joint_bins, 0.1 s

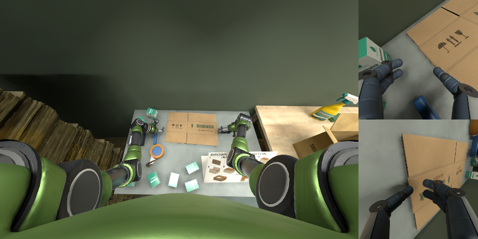R joints 27 18 59 0 -77 -113, 514 -351 67, 5 64 -77, 6 77 64, 18, tips 0 -18 145, 12 18 147, -12 16 146. L joints 11 8 65 46 -83 4, 576 167 70, 62 -35 -70, -67 -70 -25, 60, tips 0 39 146, 12 -38 146, -12 -38 147. Torso joints 781. Base. Head 0 60. Camera 101 -1 990, 50 0 -87, 0 -100 0

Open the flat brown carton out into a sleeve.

128 129 123 128 132 128 37 128 128 128 128 128 128 128 128 128 128 129 124 128 130 126 121 128 128 128 128 128 128 128 128 128 128 128 128 128 128 128
